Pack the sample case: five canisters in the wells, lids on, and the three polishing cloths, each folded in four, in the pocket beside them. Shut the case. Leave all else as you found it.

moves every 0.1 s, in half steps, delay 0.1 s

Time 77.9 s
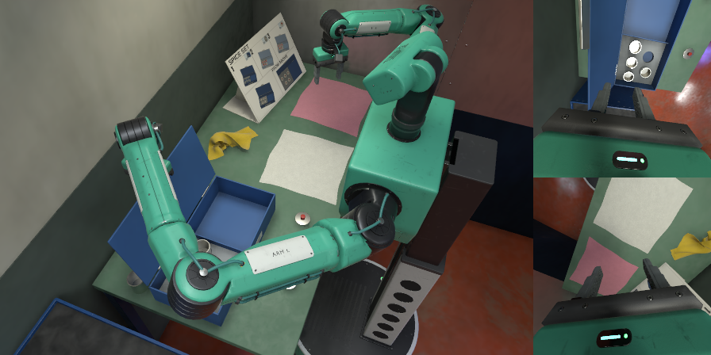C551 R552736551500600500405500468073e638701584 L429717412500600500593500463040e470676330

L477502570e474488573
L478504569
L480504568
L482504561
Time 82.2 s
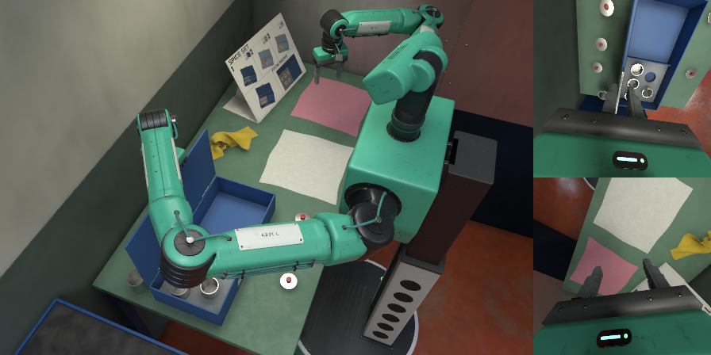C551 R552736551500600500405500468073e638701584 L433730434499600501593501463017e463678346

L551504477500500503500
L551506477500500503503
L552510479501500502500e512498470
L551512480501500502504
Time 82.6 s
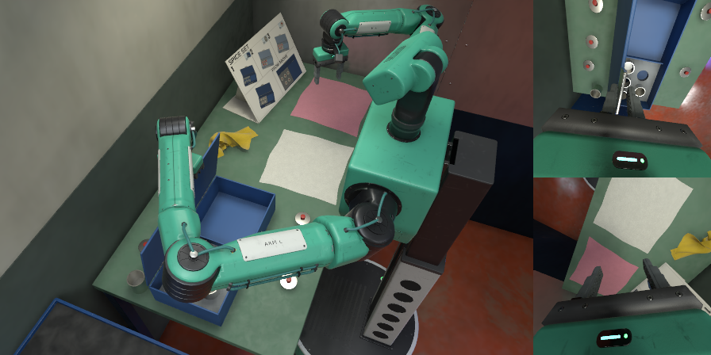C551 R552736551500600500405500468073e638701584 L444732429497600501593503463020e465678339

L549514478503500503500
L546518478
L545520479501500502500
L543522480503500503503
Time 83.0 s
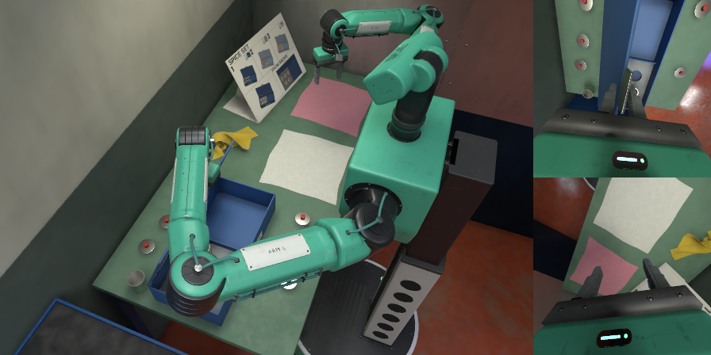C551 R552736551500600500405500468073e638701584 L453735426495600502593505463021e468679333

L539522484501500504500
L536520484501500504500
L533520486
L528520487501500502503
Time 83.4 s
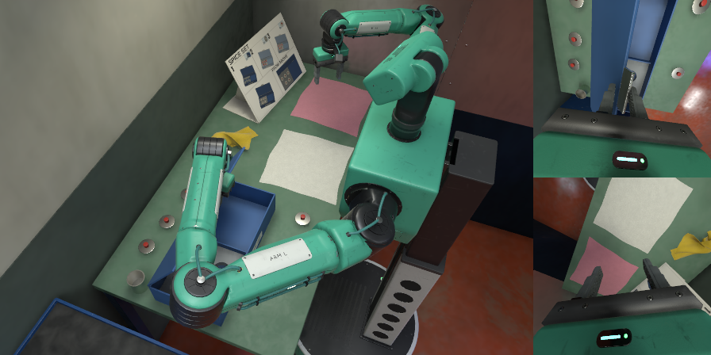C551 R552736551500600500405500468073e638701584 L463741422492600503593509463025e470681328

L524518488503500503500
L521516491e504502492
L513508494
hold
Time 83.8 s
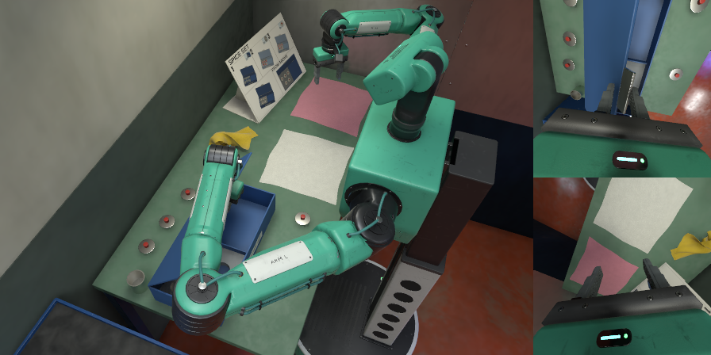C551 R552736551500600500405500468073e638701584 L468745420490599504593511464028e471683326

hold
L505504496500500503500
L509510495
L512516493501500502500
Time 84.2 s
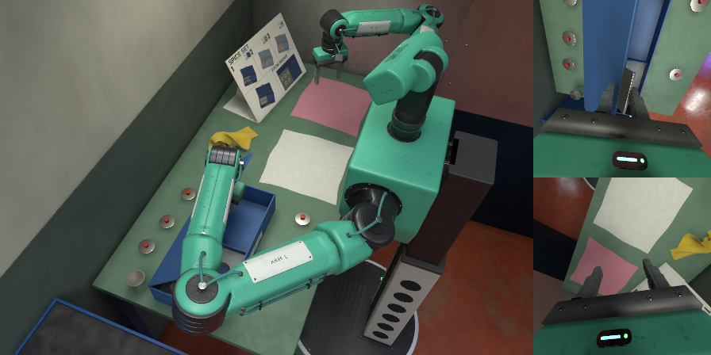C551 R552736551500600500405500468073e638701584 L468745420490599504592511464028e471683325

L514518492501500502503
L517520492503500503500
L518522491503500503503
L517522492501500504500
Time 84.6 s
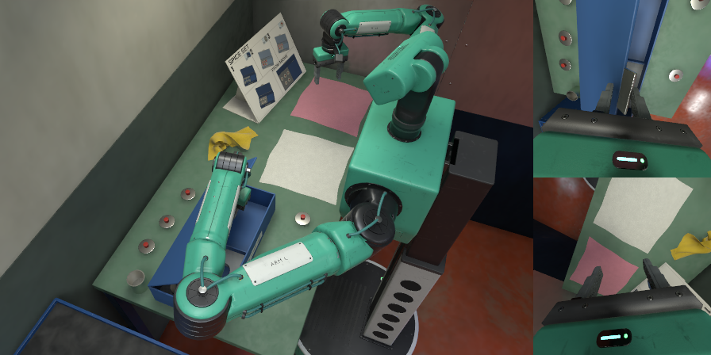C551 R552736551500600500405500468073e638701584 L471749419488599505592513464033e471685324

L518524491501500504500
L519526492501500504500
L518528491502500506503
L517528492504500505500
